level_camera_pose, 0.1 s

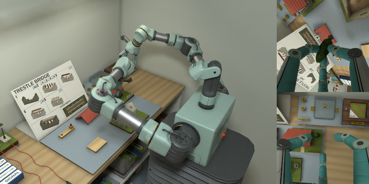R -37 881 1606, -42 88 24, 81 24 53, 58, tips 0 -37 147, 32 18 147, -32 19 147. L -122 921 1294, -39 88 26, 73 47 -49, 21, tips 0 21 146, 16 -9 146, -15 -8 146. Base. Camera 1134, 3 57 82, 100 -5 0
R491720652458588524581524553058t500500500i500500500m500500500 L470730573461588526573547451021t500500500i500500500m500500500 B500500500

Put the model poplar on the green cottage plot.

R491720651458588524581524553058t500500501 L484729582461588526573547451007t500494498i492504496m508504496
